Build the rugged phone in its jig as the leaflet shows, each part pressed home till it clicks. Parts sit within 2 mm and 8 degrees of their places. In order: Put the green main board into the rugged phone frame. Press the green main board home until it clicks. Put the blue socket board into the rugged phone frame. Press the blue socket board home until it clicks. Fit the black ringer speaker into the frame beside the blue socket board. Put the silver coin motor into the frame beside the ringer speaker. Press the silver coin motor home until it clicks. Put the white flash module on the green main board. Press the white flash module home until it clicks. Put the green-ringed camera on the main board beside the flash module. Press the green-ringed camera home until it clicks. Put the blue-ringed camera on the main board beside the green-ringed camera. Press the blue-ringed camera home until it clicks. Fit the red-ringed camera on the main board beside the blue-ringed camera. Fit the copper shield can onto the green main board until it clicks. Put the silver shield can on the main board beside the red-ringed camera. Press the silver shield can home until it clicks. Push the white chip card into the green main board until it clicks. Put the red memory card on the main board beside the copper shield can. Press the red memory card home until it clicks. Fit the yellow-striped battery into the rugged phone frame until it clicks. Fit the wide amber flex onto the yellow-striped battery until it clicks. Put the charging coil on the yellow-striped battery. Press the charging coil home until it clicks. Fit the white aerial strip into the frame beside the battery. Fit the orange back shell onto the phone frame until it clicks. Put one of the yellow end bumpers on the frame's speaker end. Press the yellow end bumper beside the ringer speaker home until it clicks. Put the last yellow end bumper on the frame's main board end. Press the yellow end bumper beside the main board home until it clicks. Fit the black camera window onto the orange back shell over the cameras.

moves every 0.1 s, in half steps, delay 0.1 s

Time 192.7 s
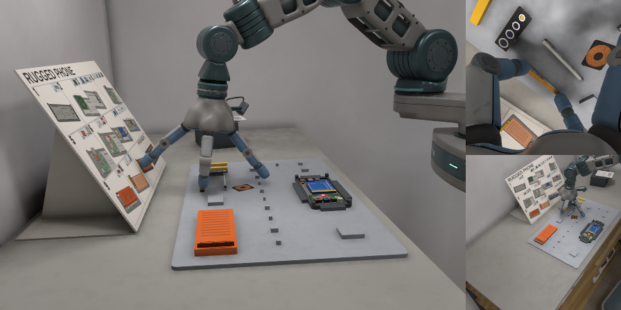C514 R486566461485599500502500400057t500462657i623500639m500538657r378500639e559473481

Rt500499501
Rm500502501
Ri501500499
hold
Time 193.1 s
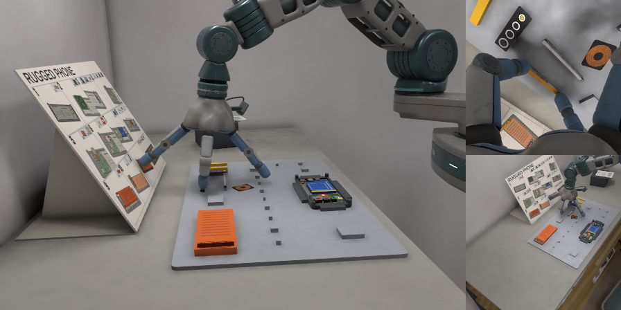C514 R486566461485599500502500400059t500461658i624500638m500539658r376500638e559473481

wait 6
R500494500t500489500m500511500
R501490499
R501486499
R500484500
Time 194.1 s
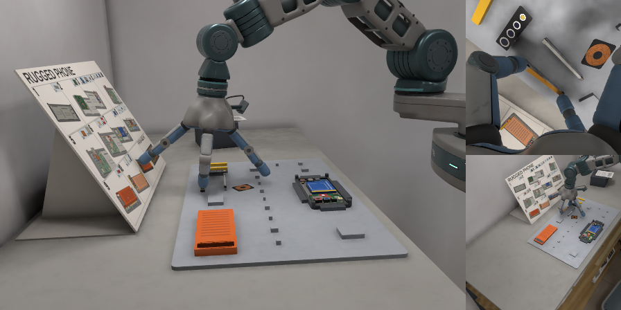C514 R486565461485599500502500400074t500453658i624500638m500546658r376500638e559472481

R500488500
R500494500
hold
hold
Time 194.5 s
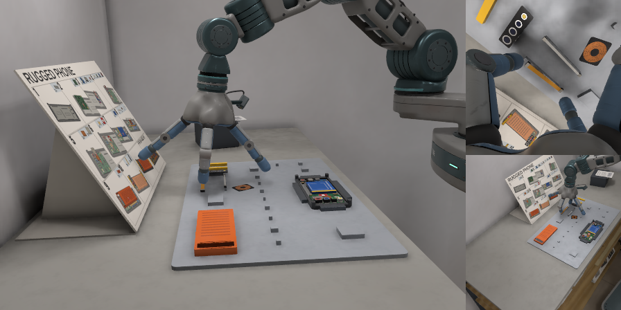C514 R486562461485599500502500400081t500450658i624500638m500550658r376500638e560471481

R500508494504496501500t500501500m500499500
R498514490507494504500t500504499i498500502m500494499r501500501
R498516490506494502500t500504500i500500501m500496500r501500500
R498514496t500503499i499500501m500495499r501500501
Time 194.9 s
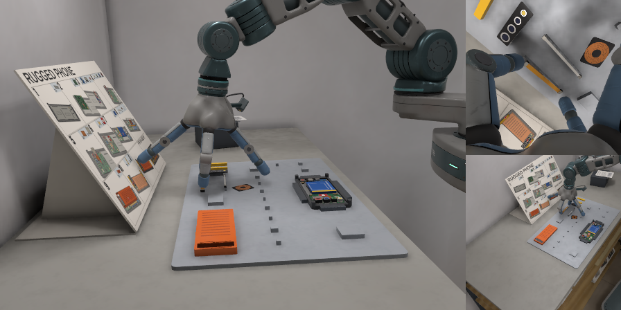C514 R486564460484599502505503400078t500451657i624500638m500548658r376500638e559472479

R500510500t500499500i501500499m500499500r500500499
R500506500t500500501m500501500
hold
Rt500501500
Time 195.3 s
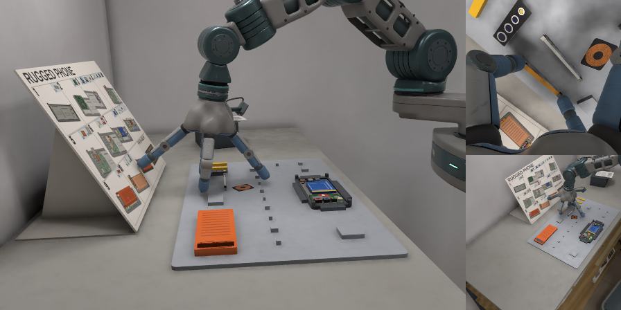C514 R486566460484599503506504400073t500453658i624500638m500545657r376500638e559473479

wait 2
Rt500505500m500495500
hold
Rt500505500
Rt500501500m500499500
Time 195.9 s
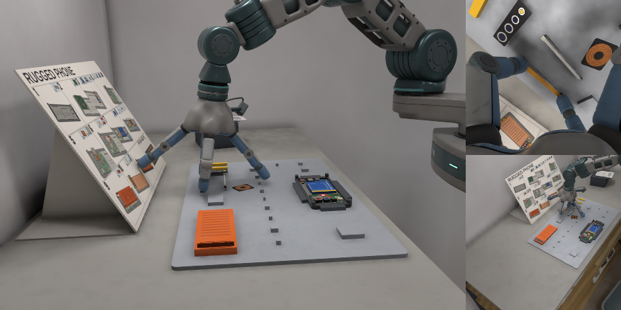C514 R485566460484599503506504400065t500458657i624500638m500542657r376500638e559473479

Rt500503499i497500502m500495499r502500501
Rt500503499i494500506r504500504
Ri494500505r506500505
R500494500t500502500i494500505r507500505
R500488500i495500504r506500505
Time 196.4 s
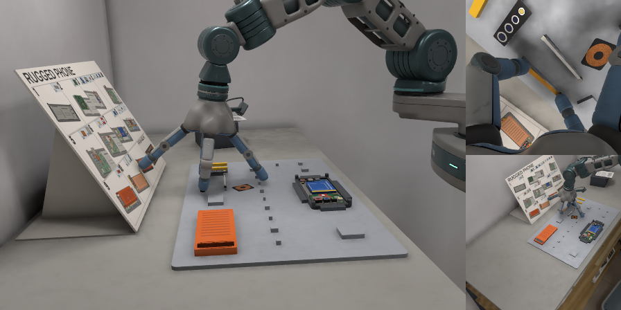C514 R485566460484599503506504400060t500461657i620500642m500540657r379500641e559473479

R500482500i494500505r506500505
R504478498
R520476496i498500502r503500502
R541478493i502500498r499500499
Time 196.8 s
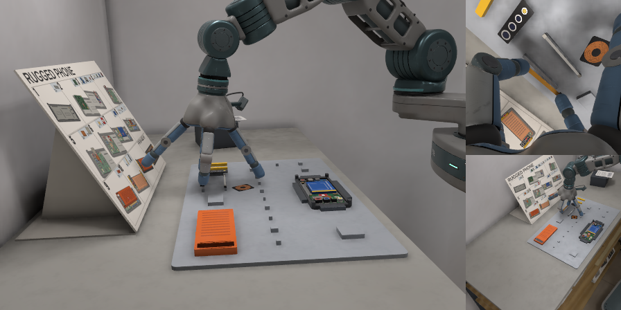C514 R486563460484599503506504400060t500461657i614500647m500540657r386500647e560471479

R574480486i504500497
R605482481499502499500r501500500
R622486477497502500500e590456519
R626492475496502499500e589462520
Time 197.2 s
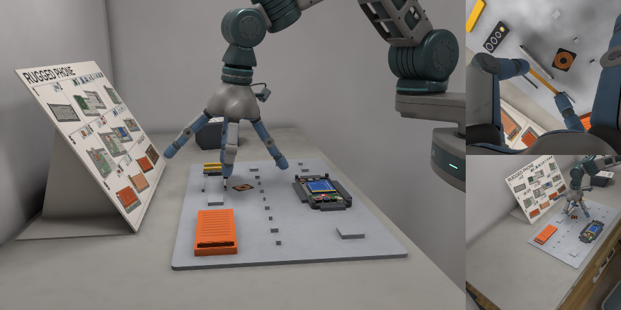C514 R501558456483599503505504400060t500461657i616500645m500540657r386500646e571463481

R627498474497502497500e585464516
R626502475e579466514
R625508477497502497500e572474513
R618514479e564480512
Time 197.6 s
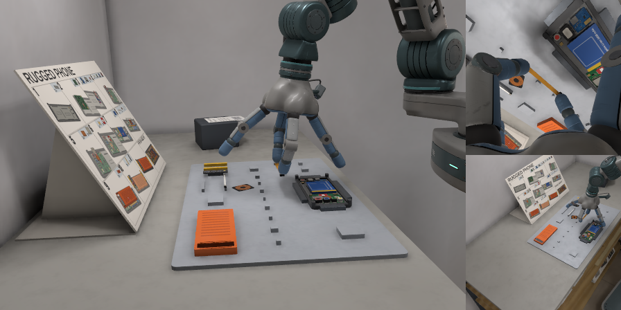C514 R527557451483599501504502400060t500461657i617500645m500540657r388500647e590455484

R590516483
R556516488
R527512494
hold
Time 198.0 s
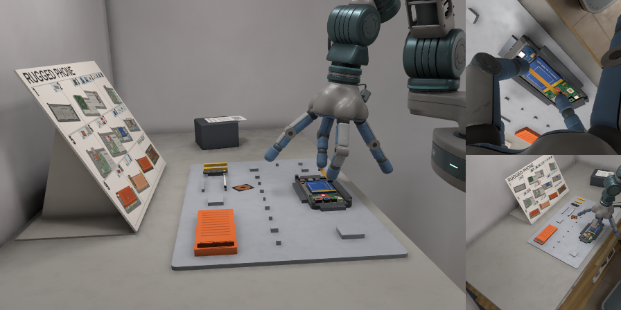C514 R547560448483599500503500400060t500461657i617500645m500540657r388500647e600452486

hold
hold
R500512500
R500524500499502499500
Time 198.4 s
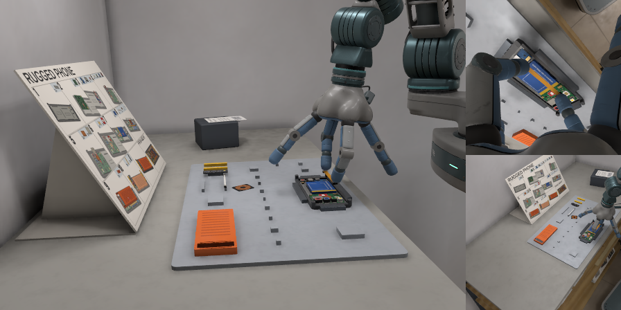C514 R548561447484599500503500400060t500461657i617500645m500540657r388500647e600452485

R499524499
R500516500500500500500
R500510500
R500508500
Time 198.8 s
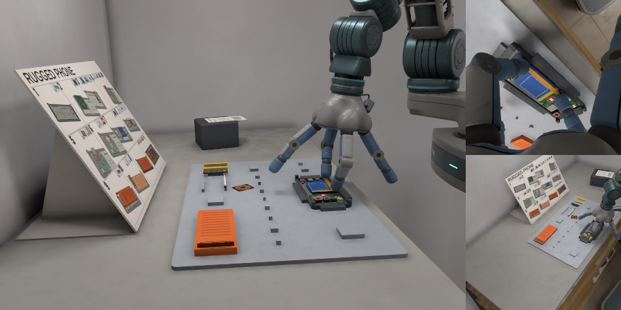C514 R548565447484599500503500400060t500461657i617500645m500540657r388500647e598454484

R500510500
R500514500
R499516501
R499518501
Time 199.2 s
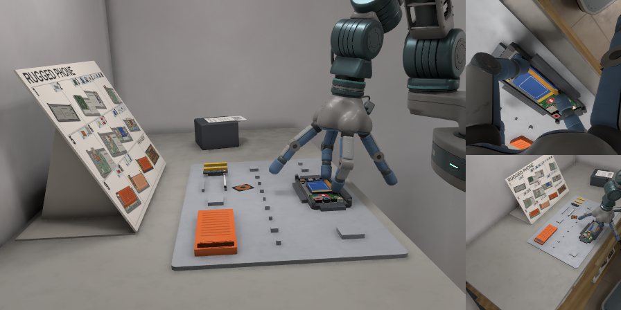C514 R548566447484599499503500400060t500461657i617500645m500539656r388500647e598454483

hold
hold
hold
R500506503t500502500i501500499r499500500
R500496503t500498501i504500497m500502501r495500496
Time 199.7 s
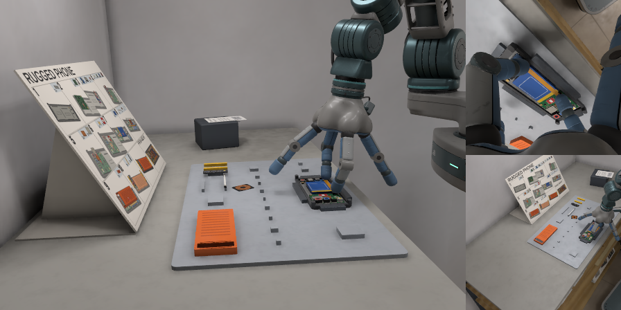C514 R548566447484599500503500400060t500461657i617500645m500540656r388500647e598454483

R499488501499500492500t500494501i506500495m500505501r490500492
R497482500499500486500t500493501m500506501r490500492
R496480499500500479500t500495500i505500496r494500495
R499478499501500477500m500503500r496500497
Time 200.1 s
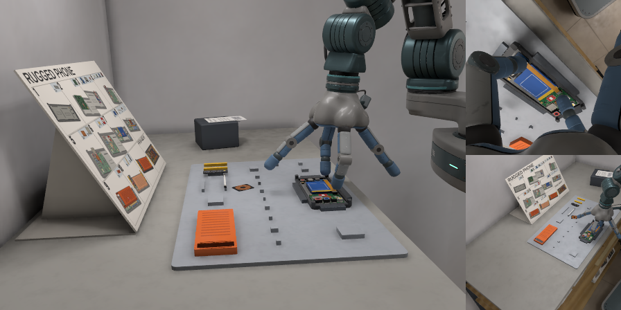C514 R548564447491600500503500400070t500455658i622500640m500544657r379500640e597454484

R500486500500500484500
hold
R500500500
hold
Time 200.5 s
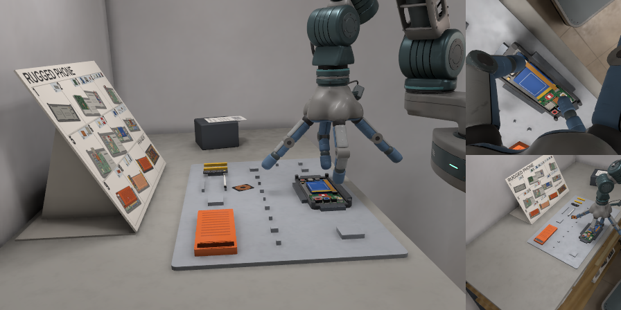C514 R548561447500600500503500400073t500454657i624500638m500546657r376500638e593454484

R496498502t500506500m500494500
R483492504500494500500t500512500m500488500
R465488506500488500500t500512500
R436486512500478500500t500512500m500488500
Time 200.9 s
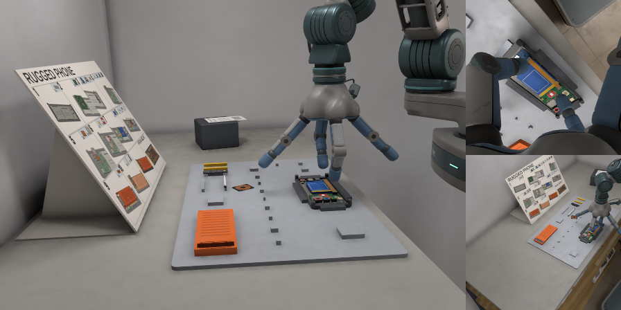C514 R545560448500600500506500400058t500462658i624500638m500539657r376500638e593454484

R409488518500470500500t500512500m500488500
R395494522500464500500t500512500m500488500
R392498522500464500500t500511500m500488500
R392504522500464503500t500505500m500495500e433538491
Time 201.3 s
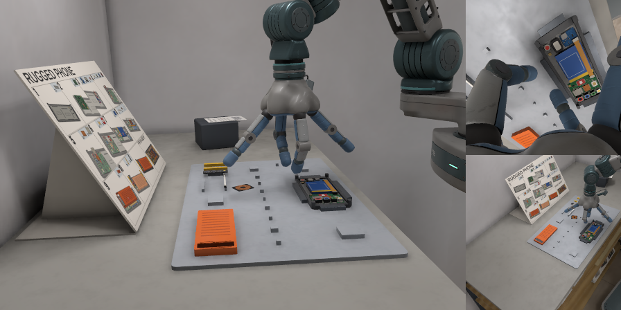C514 R529558451501600500525499403033t500475658i624500638m500527657r376500638e583458483

R399510520500466503500t500504500m500495500e433544491
R424516516500474503500t500503499m500497499
R451516510500484503500t500506498i498500502m500492497r502500502
R478510504500492503500t500502499i500500499m500498499r500500499
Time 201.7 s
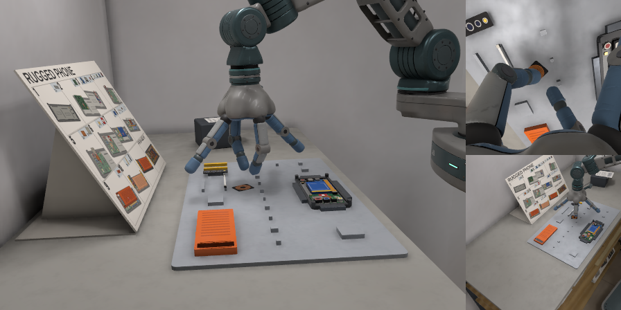C514 R508560455501600500547499412019t500482658i624500638m500520657r376500638e569466482

Rt500503499i499500501m500495498r501500501
R500500500t500497501i501500499m500502502r499500499
hold
R500502500
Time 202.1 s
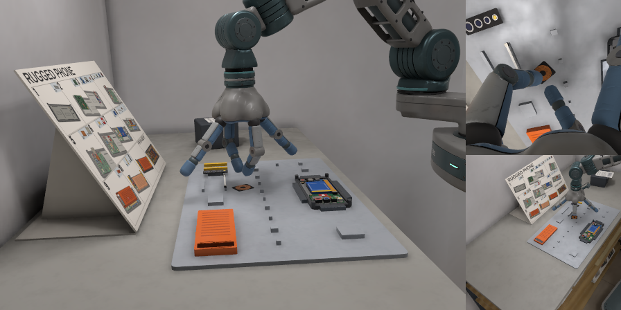C514 R505561456500600500551500414014t500484657i623500639m500516656r377500639e567467481

R500510500
R500518500
R500524500
R500524500500502500500
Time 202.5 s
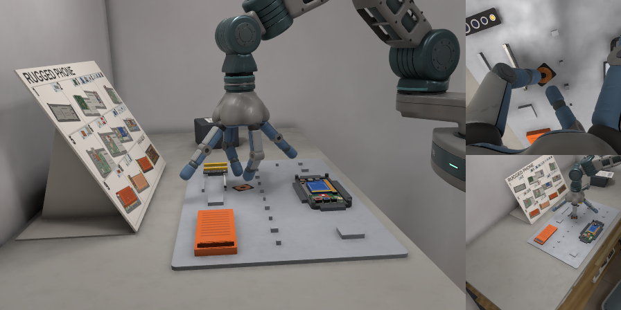C514 R505564456500600500551500414017t500482657i624500638m500518658r376500638e566468481

R500520500
R500514500500500500500
R500508500
R500506500
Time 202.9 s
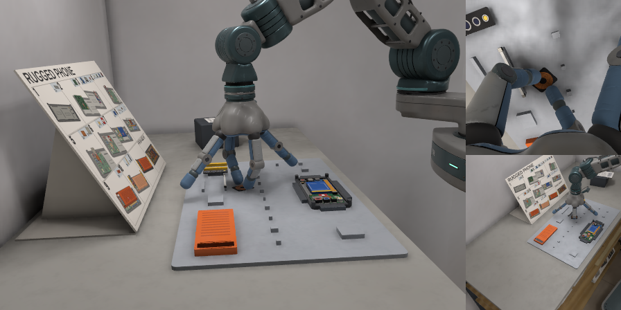C514 R505568456500600500550500413017t500482657i624500638m500518658r376500638e565469481

hold
hold
Rt500504500m500496500
Rt500502499m500496498
Rt500505498i497500503m500491496r503500503
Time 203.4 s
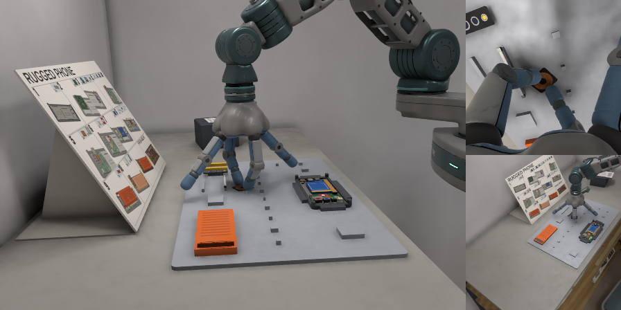C514 R505568456500600500550500414015t500484657i624500638m500517658r376500638e565469481

Rt500506497i493500506m500489495r507500506
Ri493500506r507500506
Ri493500506r507500506
Ri493500505r507500505
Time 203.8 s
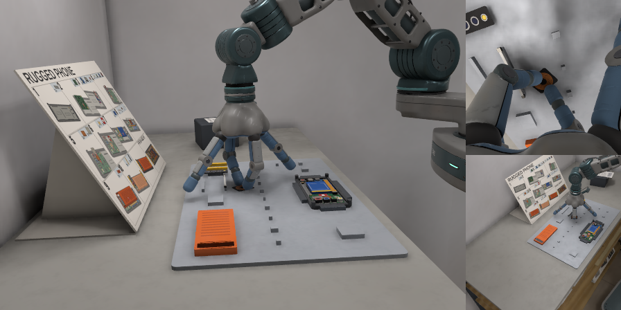C514 R505568456500600500550500413012t500484657i618500643m500515657r382500644e564470480

Ri493500505r507500505
Ri493500505r507500505
R500500500i493500505r507500505
R500492500i493500504r506500504
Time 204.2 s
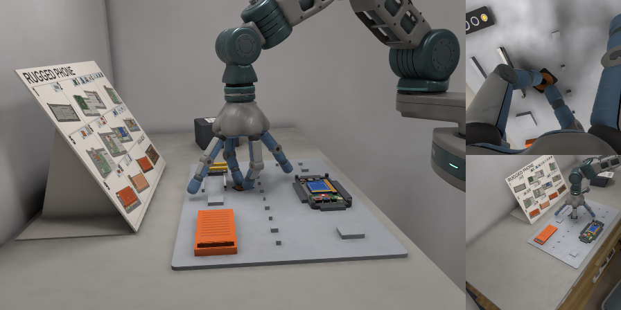C514 R505568456500600500550500413012t500485657i610500649m500515657r390500649e564470481

R500484500i497500502r502500501
R500476500
R500472500i498500501r500500499
R500478500i499500501r503500501
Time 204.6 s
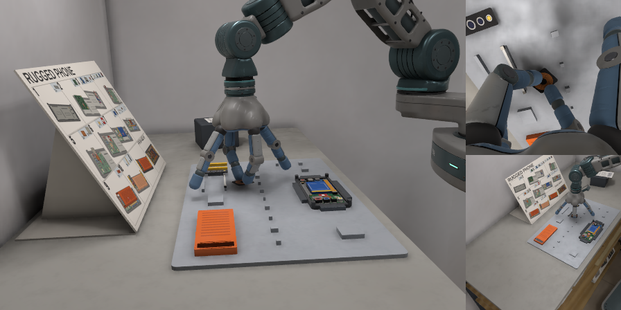C514 R505564456500600500550500413012t500485657i606500652m500515657r394500652e565468481

R500488500r505500503
Ri499500500r507500504
Ri503500498r506500503
Ri503500498r503500501
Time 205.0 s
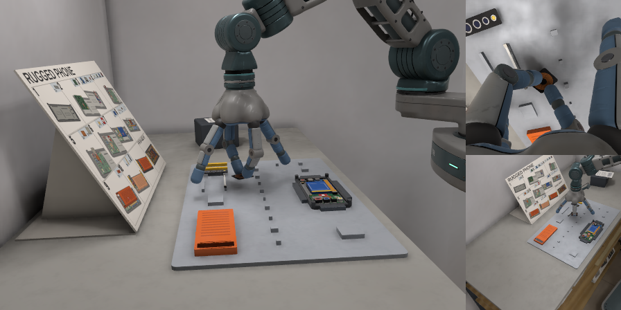C514 R505562456500600500550500413012t500485657i604500653m500515657r399500655e566467481

Ri499500500r502500501
R500500500500502500500
R506496500500510500500
R514492496500524500500i496500502r501500500
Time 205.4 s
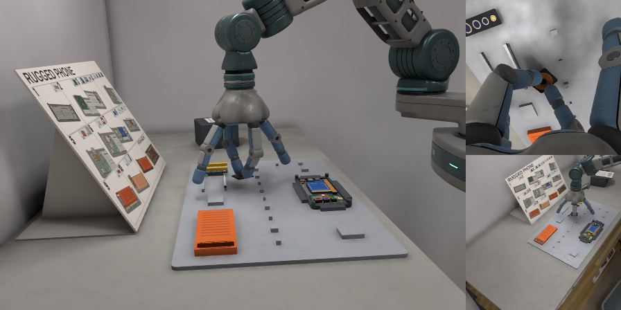C514 R506562456500600500549500413012t500485657i604500653m500515657r402500656e566467481

R528488493500544500500i495500502
R538490491500560500500
R542490489500568500500i496500502
R545494489500570497500e530488505
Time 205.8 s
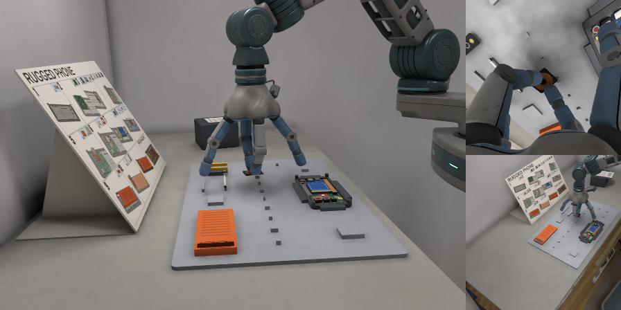C514 R512560454500600500515500401012t500485657i599500655m500515657r403500656e570464481

R545496489500572497500
R545496492500574500500
R543498490500574500500
R545500489500572500500
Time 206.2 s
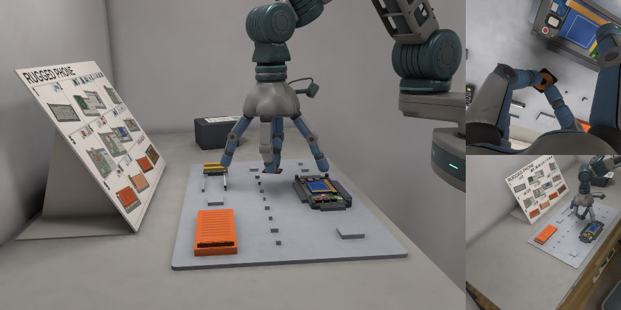C514 R521559452500600500462500407012t500485657i598500656m500515657r403500656e577460482

R545500489499572499500
R545500489500574497500
R543502490500574497500
R542504489500572500500
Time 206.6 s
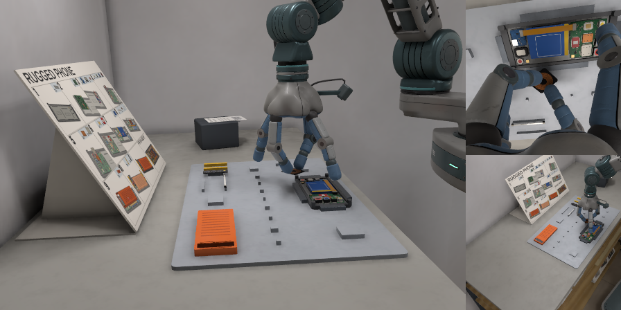C514 R531559450500600500420500441012t500485657i598500656m500515657r403500656e583457483

R543506490500570500500e529496504
R542508489500566500500
R531510492499552499500
R520510496499534499500
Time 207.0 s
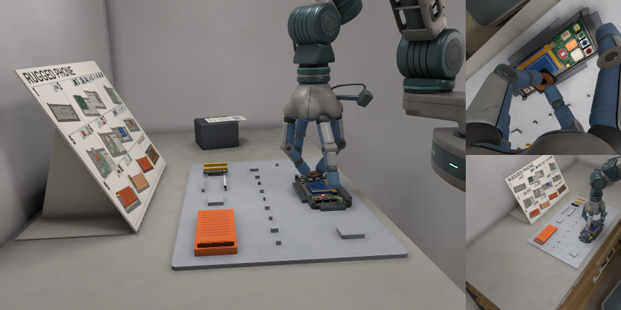C514 R540560447500600500401500486012t500485657i598500656m500515657r403500656e588456483

R510506498500516500500
hold
hold
hold
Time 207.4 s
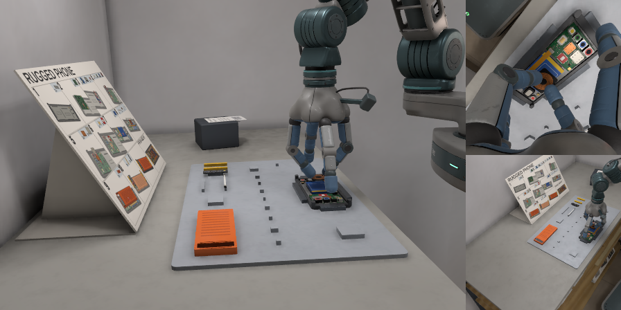C514 R542561447500600500400500497012t500485657i598500656m500515657r403500656e589456483

R500508500500500497500
R500516500
R499518499
R500514500
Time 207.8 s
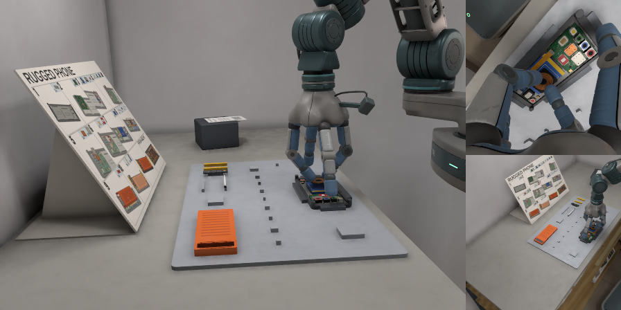C514 R542564447501600500400501497012t500485657i598500656m500515657r403500656e588456482

R500510500
R500506500
hold
hold
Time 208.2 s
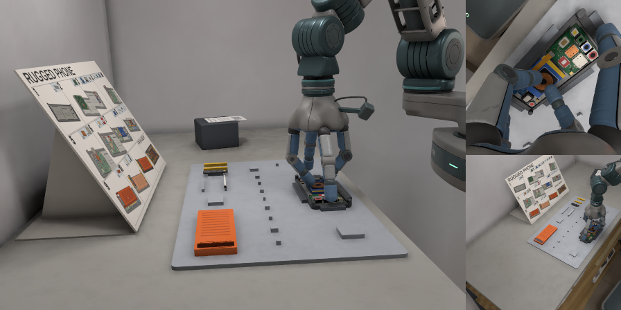C514 R542565447501600500400501497012t500485657i598500656m500515657r403500656e587457482

hold
Rt500503498i507500496m500494496r493500497
Rt500499500i515500491m500500499r485500492
Rt500496501i520500487m500504500r478500486
Rt500496501r482500487
Ri511500492m500504501r487500490
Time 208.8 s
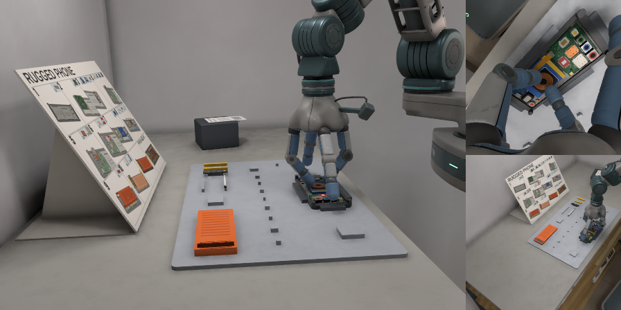C514 R542565447501600500400501497016t500482657i613500647m500517657r386500647e587457482

Ri507500495r492500494
R500494500i506500496
R499488501500500503500i504500497
R492488501499502507500
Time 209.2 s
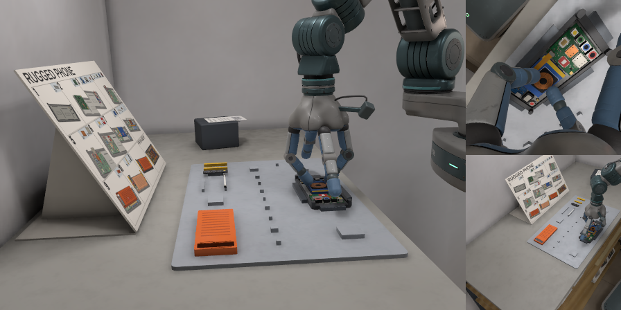C514 R542565447501600500400501497020t500480657i622500640m500519657r376500639e587457482

R483492501499502513500
R480498501501500514500
R483502501501498511500
R490506499499500507500
